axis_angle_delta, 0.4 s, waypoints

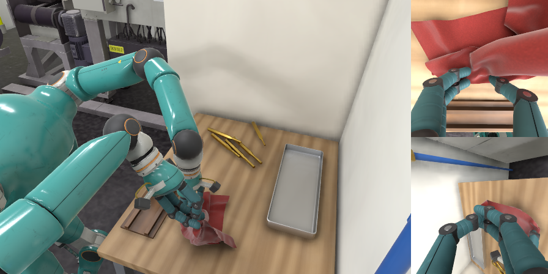R 559 -217 1060, 61 -20 -77, -73 22 -64, 0, tips 0 2 142, 12 -2 146, -12 -5 143. L 523 -62 899, 1 0 -100, -31 -95 0, 31, tips 0 25 146, 12 -23 147, -12 -24 147. Base. Camera 606 -624 1583, -6 80 -60, 100 8 1

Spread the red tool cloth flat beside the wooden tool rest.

right position: 0.0 0.0 0.0; thumb: 0.0 1.6 -1.0; index: 0.0 -1.6 -1.0; middle: 0.0 -1.2 -0.6
left position: -0.5 0.2 -0.2; rotation: 0.13 0.99 0.09 0.4; gripper: 3.3; thumb: 0.0 0.1 0.0; index: 0.0 -0.3 0.1; middle: 0.0 0.0 0.0
base: 0.0 0.0 0.0
